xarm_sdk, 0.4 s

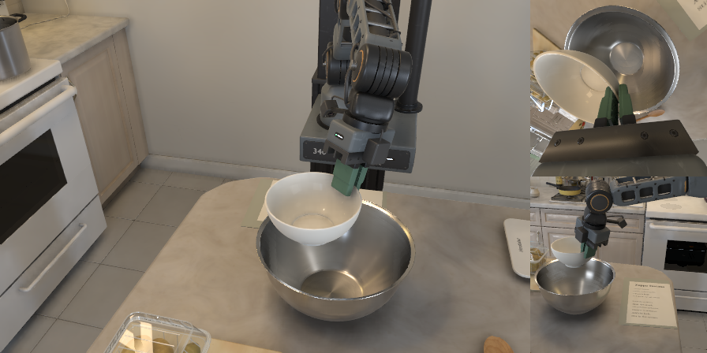R 646 70 209, 21 -19 -96, -74 61 -28, 6. Camera 1308 130 659, -80 -24 -55, -26 96 -3
arm.set_servo_cartesian([646.2, 70.2, 208.7, -163.5, -0.5, -129.9])
arm.set_gripper_position(56)

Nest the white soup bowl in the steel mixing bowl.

arm.set_servo_cartesian([652.1, 97.2, 204.7, -163.1, -0.3, -129.8])
arm.set_gripper_position(0)
